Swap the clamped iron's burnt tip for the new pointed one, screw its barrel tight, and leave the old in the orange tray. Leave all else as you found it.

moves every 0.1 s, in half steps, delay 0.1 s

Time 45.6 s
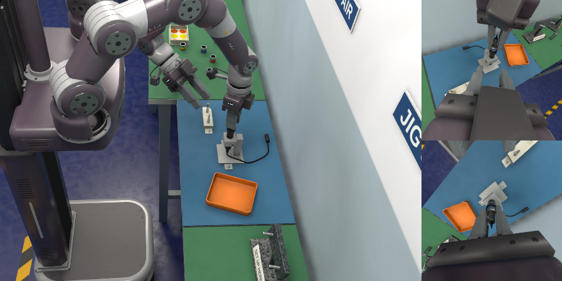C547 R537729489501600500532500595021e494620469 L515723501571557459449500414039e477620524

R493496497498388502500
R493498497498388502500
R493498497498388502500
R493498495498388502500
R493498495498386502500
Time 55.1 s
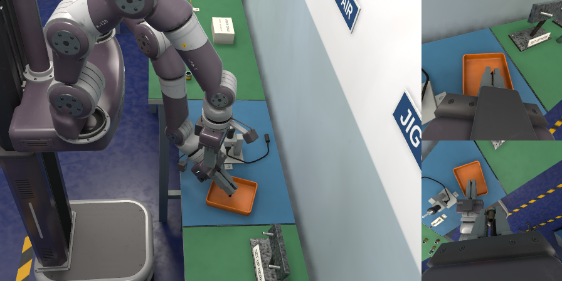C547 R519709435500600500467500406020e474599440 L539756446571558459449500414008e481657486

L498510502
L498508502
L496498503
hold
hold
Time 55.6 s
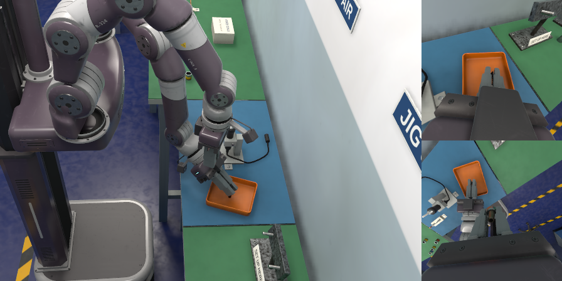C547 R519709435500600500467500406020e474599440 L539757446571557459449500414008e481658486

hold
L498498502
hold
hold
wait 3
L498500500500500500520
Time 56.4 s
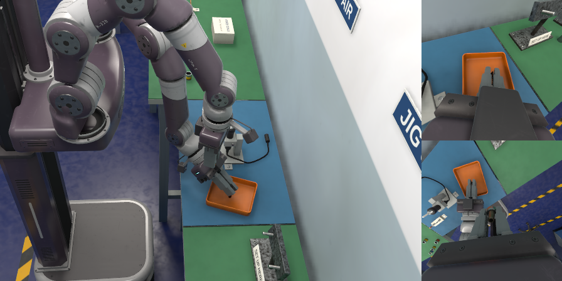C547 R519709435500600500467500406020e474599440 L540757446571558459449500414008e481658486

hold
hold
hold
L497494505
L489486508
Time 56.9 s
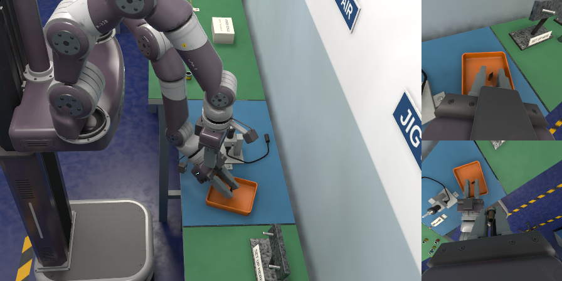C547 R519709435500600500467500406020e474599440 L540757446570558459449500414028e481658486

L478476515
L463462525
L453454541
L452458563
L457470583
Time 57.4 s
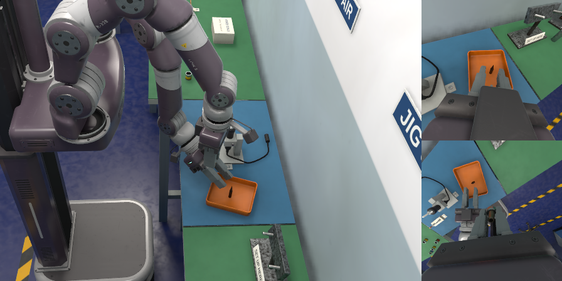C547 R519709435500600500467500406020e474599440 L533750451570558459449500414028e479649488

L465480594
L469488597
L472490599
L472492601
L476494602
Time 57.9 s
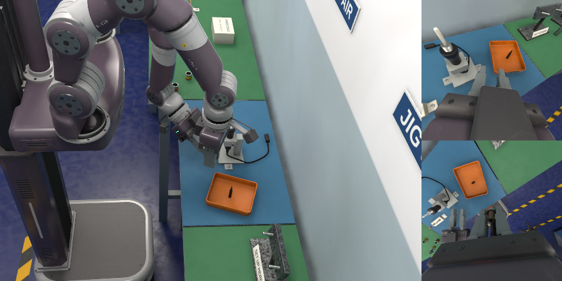C547 R519709435500600500467500406020e474599440 L523745475570558458449500414028e481641500

L480496604
L484496603
L486500603500500498500
L490502602
L495506596
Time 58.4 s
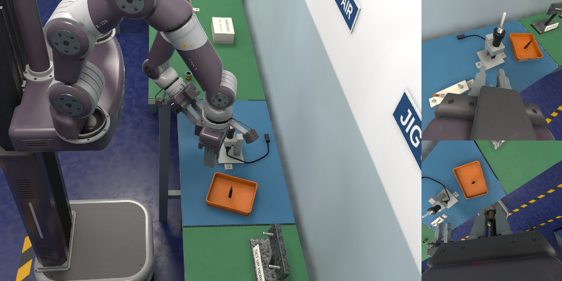C547 R519709435500600500467500406020e474599440 L518744502570557458449500414028e489642524

L501514579
L510524555
L521534521500498500500
L524536499
L519530489
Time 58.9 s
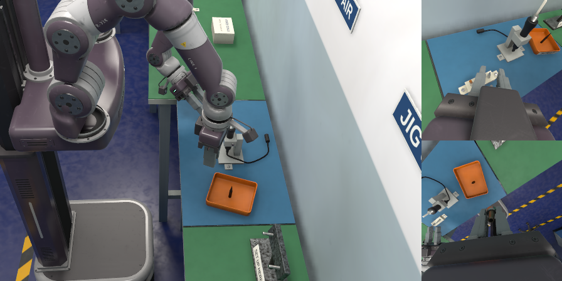C547 R519709435500600500467500406020e474599440 L520749520571557458449500414028e492648546

L513518492
L505508495
hold
hold
L496504501500500500495
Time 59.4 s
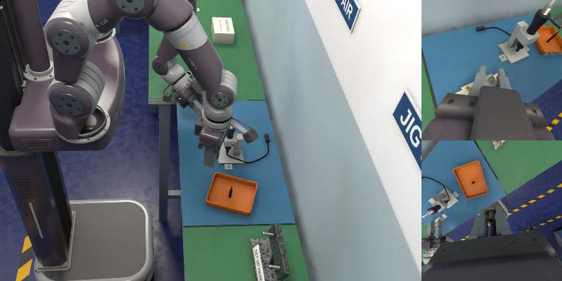C547 R519709435500600500467500406020e474599440 L524754518571557458450500414028e493652543

L496512501500500500492
L496514503
L498512502
L496508501
hold
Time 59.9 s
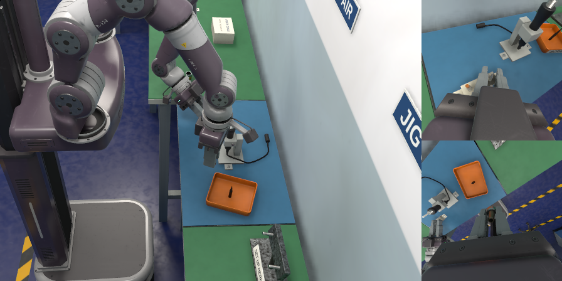C547 R519709435500600500467500406020e474599440 L523757518571557458450500414020e494655544

hold
L500498500500500500480
hold
hold
hold
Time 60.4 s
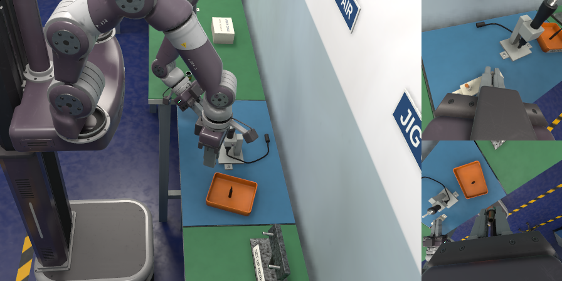C547 R519709435500600500467500406020e474599440 L523757518571557458450500414008e494656544

L498496500
L498486500
L498472500
L496454501
L498438498
L498422486
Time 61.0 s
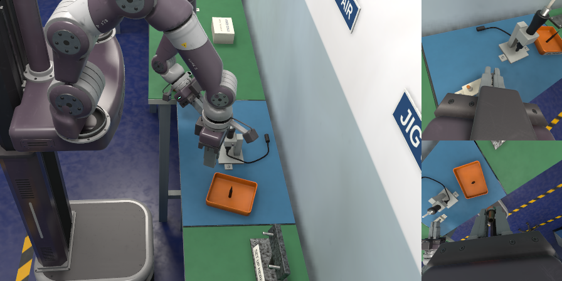C547 R519709435500600500467500406020e474599440 L523752518571557459450500414008e493650544

L500408472
L500404460
L503406449
L506410443
L513418438
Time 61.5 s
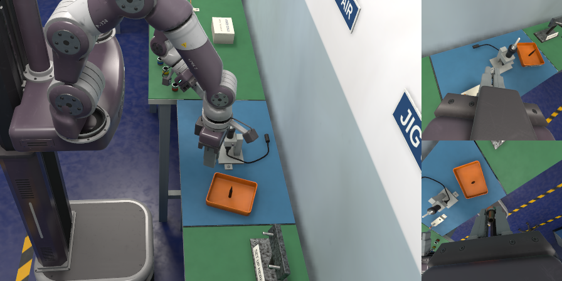C547 R519709435500600500467500406020e474599440 L524728511571557459450500413008e484626534

L530442429
L546468425
L547486435
L542496452
L532500469
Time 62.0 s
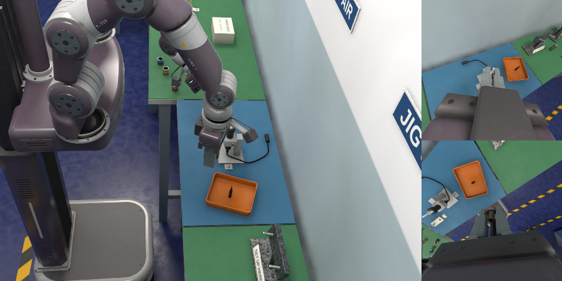C547 R519709435500600500467500406020e474599440 L533716492571557459450500414008e476615521

L522502483
L507502493
hold
L498498502
hold
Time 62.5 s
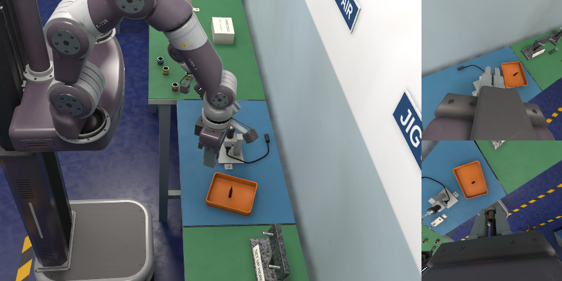C547 R519709435500600500467500406020e474599440 L538716487571557459450500414008e478616518

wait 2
L500500500
L502504500
L502506500
L500506500
L498506500
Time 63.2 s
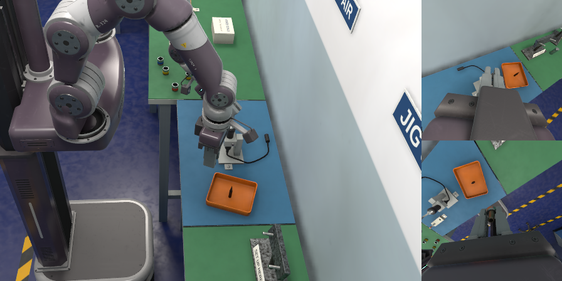C547 R519709435500600500467500406020e474599440 L539717487571557459449500414008e479617518

L498504500
L498502502
L498500502
hold
hold
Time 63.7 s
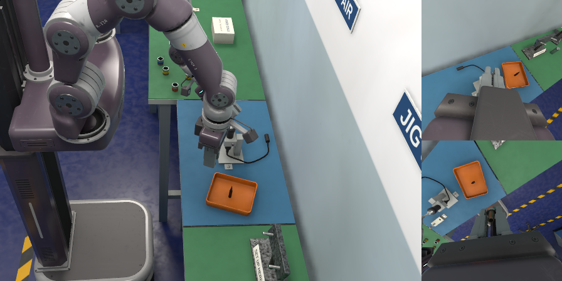C547 R519709435500600500467500406020e474599440 L539719487571557458449500414008e479618518

L498506502
L498514502
L498520502
L498520502
L498516502
R499498504 L498510502500500500522
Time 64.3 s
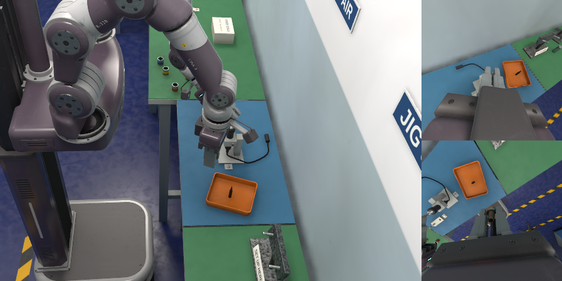C547 R519709435500600500467500406020e474599440 L539723487571557458449500414008e482622517

R502498514500496500500
R506498529500490500500 L496500503500500500505
R514498557500482500500 L489498506
R521498580500474500500 L479496511500500500510
R528500597500468500500 L465494521
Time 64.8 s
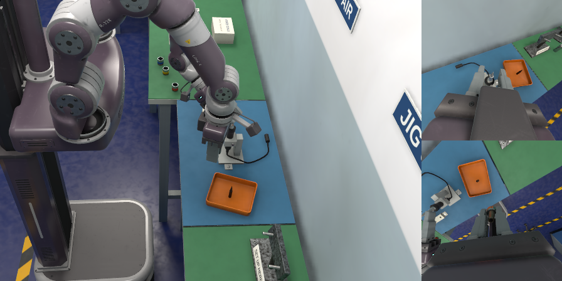C547 R522709441500600499474499404020e476600443 L538724488571557459450500414033e482623517

R531500605502464500500 L448494532500500498514
R532498609502464500500 L433492540
R532498609502464498500 L425492543500500500509
R528500601502466498500 L429492540
R527500591504470499500 L440494533500500500504
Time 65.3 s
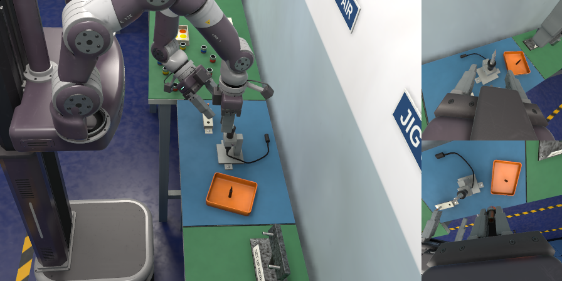C547 R530709469500600498505498400020e482604456 L524723496571557459450500414066e478620521

R521502574504480499500 L457496524
R516504554502490500500 L474498514
R512504539 L487498506
R508502529
R504500518
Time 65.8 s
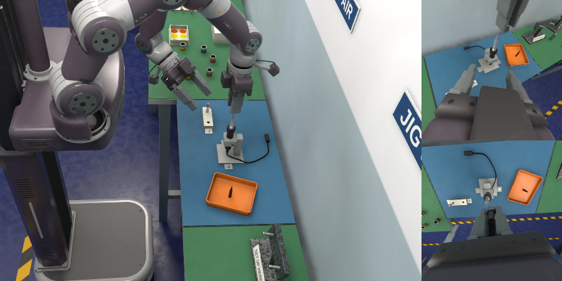C547 R535710487500600499521499402020e487609465 L514722502571557459450500413070e476619525

hold
hold
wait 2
R498498498
R497498496 L500500498
hold
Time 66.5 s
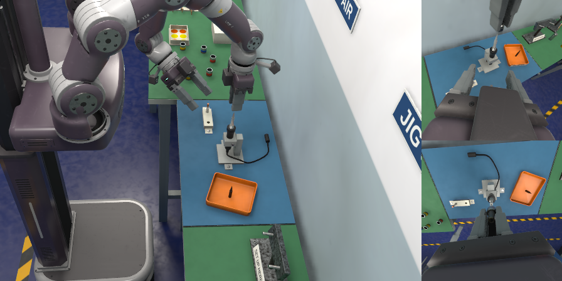C547 R536711489500600500521500402020e487610466 L514722502571557459450500413070e476619525

hold
hold
R496504501501500496500
R496510501501500492500
R496520501502498488500
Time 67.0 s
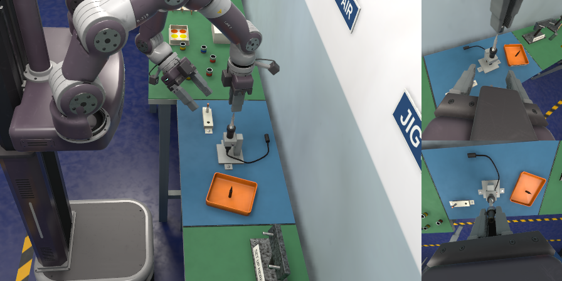C547 R536711489502600500521500402020e487610465 L514722502571557459450500413070e476620524

R498530500504498485500
R498540500
R498546498
R498542498
R498534498
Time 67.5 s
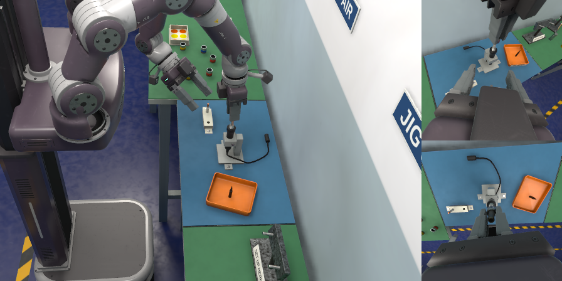C547 R536722489509600502522500402020e488613467 L514722502571557459450500413070e476620524

R498526500
R498528498
R498518498
R498512498
hold
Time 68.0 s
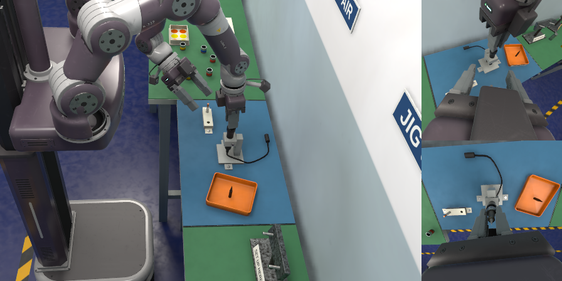C547 R536728489510600503522500402021e491617468 L514722502571557459450500413070e476620524

L498498498
hold
hold
hold
hold
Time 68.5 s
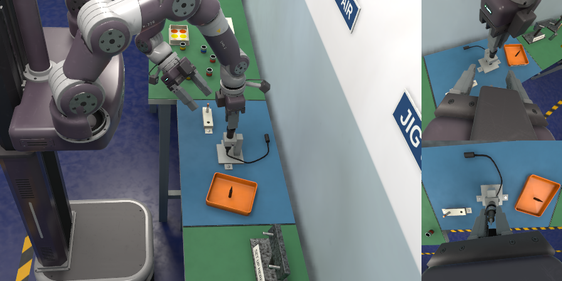C547 R536729489510600502522500402020e491618468 L514722502571557459450500413070e476620524

R498498498500500500500
hold
hold
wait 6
R498498498500500500510
hold
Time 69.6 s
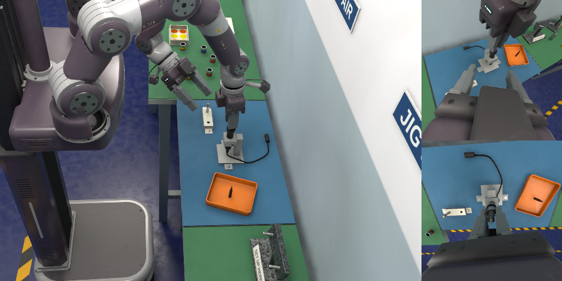C547 R536729489510600502522500402020e491617468 L514722502571557459450500413070e476619524

hold
hold
hold
R498502500498500502500
R498504500497500505500
R500504498497500508497
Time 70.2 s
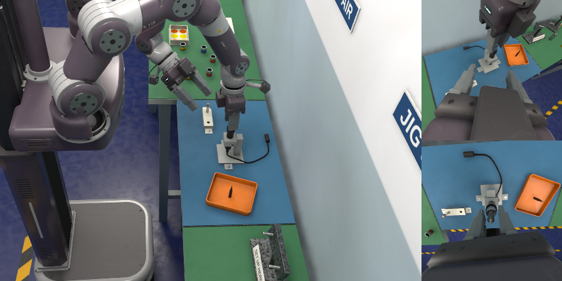C547 R536729489508600501522500402030e492618468 L514722502571557459450500413070e476619524

R500502500498500512500
R498500500497500510500
R498498500499500506500
hold
hold
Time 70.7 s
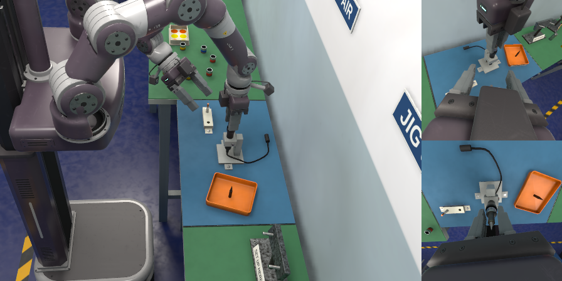C547 R536730489500600500522500402027e494620469 L514722502571557459450500413070e476619524

R498498500500500500472
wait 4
R498500498
R498502498500502500500
R498502498500520500500
R498502498500548500500
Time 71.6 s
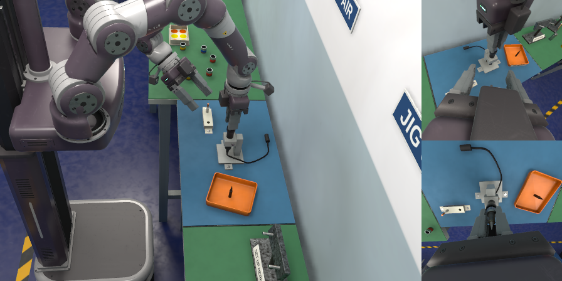C547 R536730489500600500521500402021e494620469 L514722502571557459450500413070e476619524

R498502498500576500500
R498502498500600498500
R500502498500610498500
R497502496500614500500
R497502496500612498500
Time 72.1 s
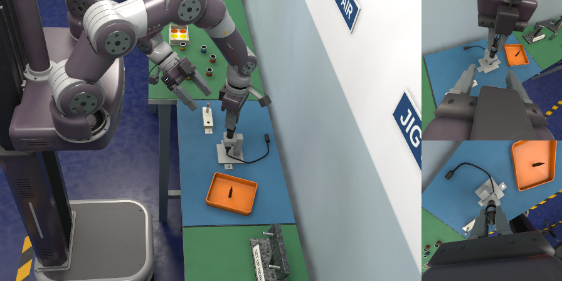C547 R536730489500600500451500413021e494620469 L514722502571557459450500413070e476620524

R497502496500614498500
R497502494500614498500
R497502494500614498500
R495504495500614498500
R495504495500614498500
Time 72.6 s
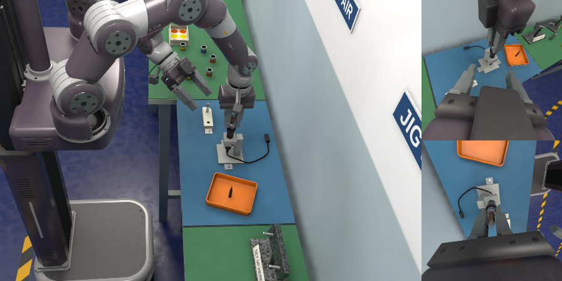C547 R536730490500600500400500498021e494621469 L514722502571557459450500413070e476619524

R495504495500614498500
R493504495500614500500
R493504495500614500500
R493504495500614500500
R493504495500612500500
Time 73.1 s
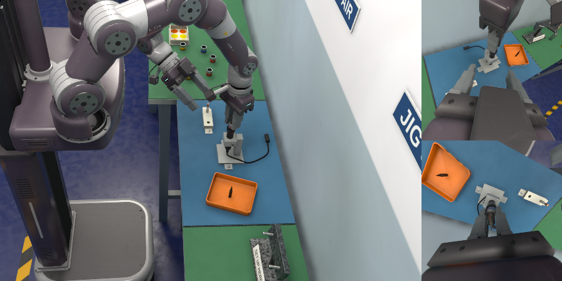C547 R537730489501600500449500586021e494621469 L514722502571557459450500414070e476619524

R492504497500612500500
R492504497500614500500
R492504497500616500500
R492504499500614500500
R492504499500614500500
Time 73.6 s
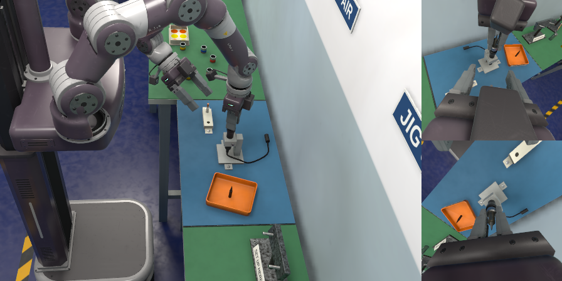C547 R537730489501600500548500588021e494621469 L514722502571557459450500413070e476619524

R492504499500614500500
R494504501502614500500
R494504501502614500500
R494504501500614500500
R496504501500600498500
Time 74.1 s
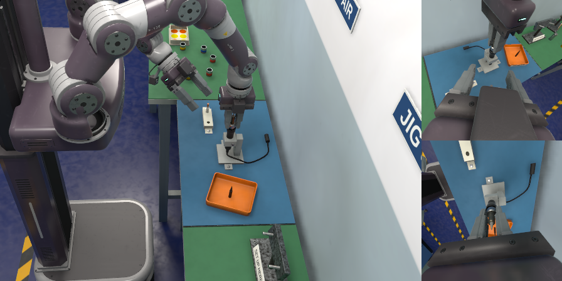C547 R536730489500600500600500502021e494621469 L514722501571557459450500413070e476619524

R496504501500580498500
R496504501500552498500
hold
R496504501500506498500
hold
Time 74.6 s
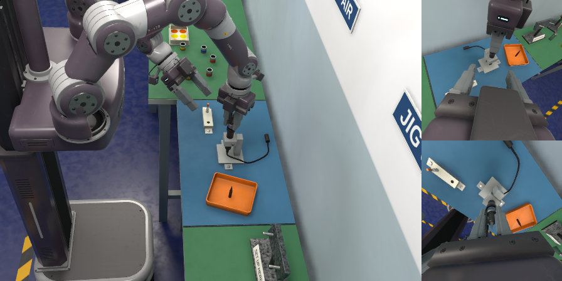C547 R536730489500600500583500445021e494621469 L514722502571557459450500413070e476619524

R498498500500500500500
hold
hold
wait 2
R498500500500472500510
R498500500500442500508
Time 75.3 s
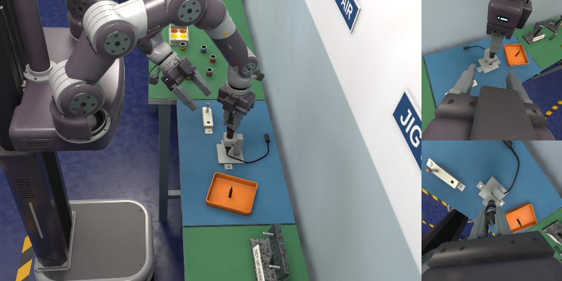C547 R536730489500600500584500446026e494621469 L514722502571557459450500413070e476619524

R498500500500416500500
R498498500500398500500
R498498498500390500500
R498498498500386500500
R498498500500388500500
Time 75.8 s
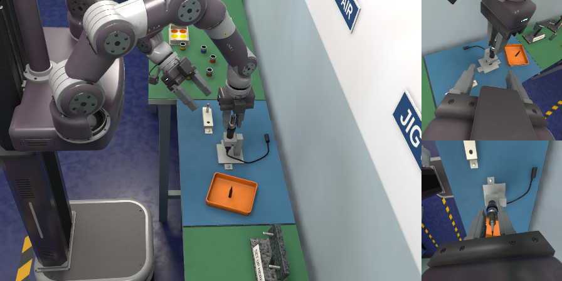C547 R536730489500600500595500530028e494621469 L514722502571557459450500413070e476619524

R498498500500388500500
R498498500500388502500
R498498498500388502500
R498498498500388500500
R498498500500386500500
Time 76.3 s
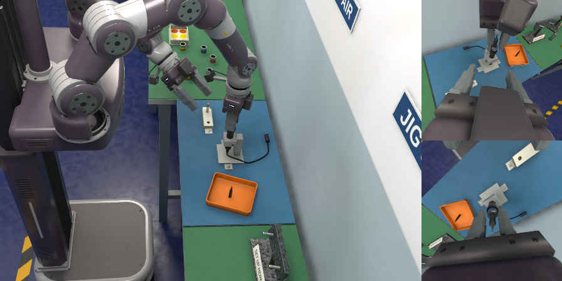C547 R536730489500600500522500597028e494621469 L514722502571557459450500413070e476619524

R498498500500386500500
R498500500500388500500
R498500498498388500500
R498498500498388500500
R498498500500388500500
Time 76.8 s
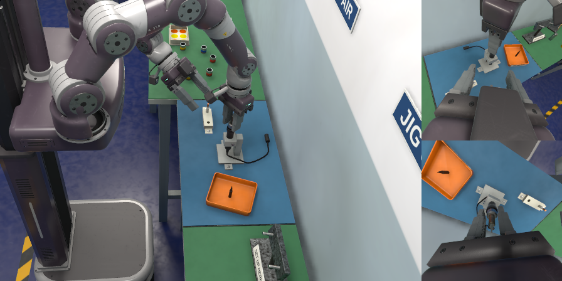C547 R536730489500600499426501568028e494621469 L514722502571557459450500413070e476619524

R498498500500388500500
R498498498500388500500
R498498498500388500500
R498498500500388500500
R500498500500388500500
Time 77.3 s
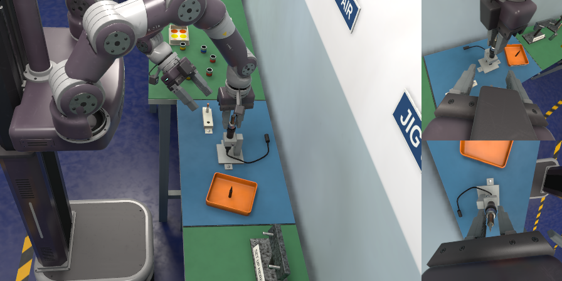C547 R536730489500600500404500471028e494621469 L514722502571557459450500413070e476619524

R500498500500386500500
R498498498500388500500
R498498498500388500500
R498498500500390500500
R498500500500406500500
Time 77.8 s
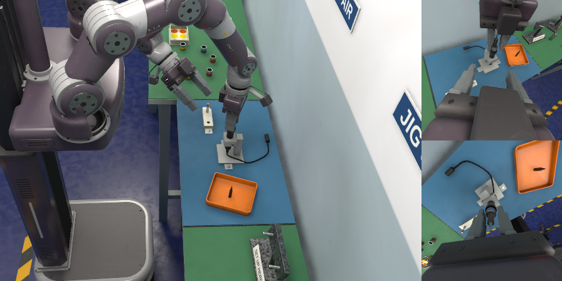C547 R536730489500600500477500403028e494621469 L514722502571557459450500413070e476619524

R498500500500432500471
R498498498500486500500
R498498498500542500500
R498498498500584500500
R498498498500604498500
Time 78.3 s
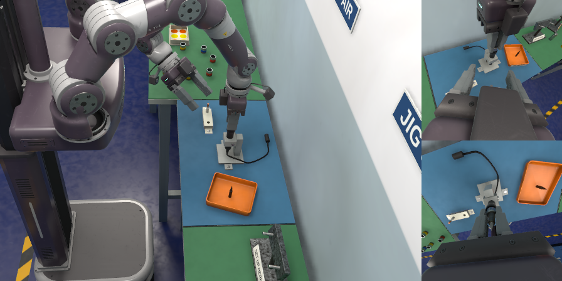C547 R536730489500600500484500401021e494621469 L514722502571557459450500413070e476619524

R498498498500612498500
R497498496500614500500
R497498496500614500500
R497498496500612500500
R497498496500612500500
